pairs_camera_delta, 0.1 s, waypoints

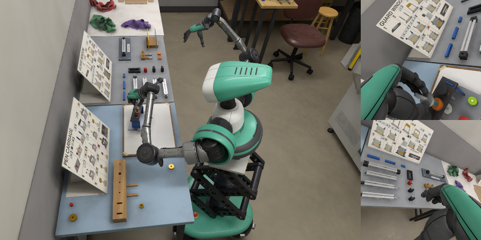R 83 -467 1748, -6 68 73, -92 -31 22, 96, tips 15 -12 123, 21 106 124, 4 106 125, -13 107 122, -28 104 102. L -242 -91 1614, -11 64 76, 82 49 -29, 10, tips 15 -34 124, 24 -58 125, 6 -59 125, -10 -40 64, -21 -39 58. Base. Camera 1286, 6 -68 -73

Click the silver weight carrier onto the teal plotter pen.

R: position x=-1 y=+0 z=+0 rotation rx=+0.4 ry=+0.0 rz=+0.1 | L: position x=+0 y=+0 z=+0 rotation rx=+0.4 ry=+0.2 rz=-0.2 grip=-1 thumb thumb_x=+0 thumb_y=+0 thumb_z=+0 index index_x=+0 index_y=-1 index_z=+1 middle middle_x=+0 middle_y=+1 middle_z=-1 ring ring_x=+0 ring_y=+0 ring_z=+0 little little_x=-1 little_y=-1 little_z=-1 | base forward=+0 left=+0 turn_left=+0.0
